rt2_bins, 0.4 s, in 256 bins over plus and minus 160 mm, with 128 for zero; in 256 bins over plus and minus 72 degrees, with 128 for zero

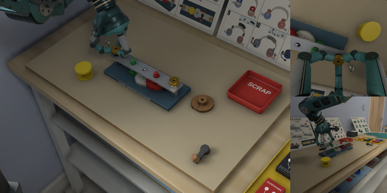R 491 -166 73, 1 -1 -100, 71 70 0, 21, tips 0 -20 135, 17 10 135, -15 9 134. Base. Camera -441 -454 894, 67 16 -72, 13 -99 -9

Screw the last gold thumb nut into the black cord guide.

0 127 128 128 128 128 94 245 128 127 129 129 129 129 126 129 130 128 128 128
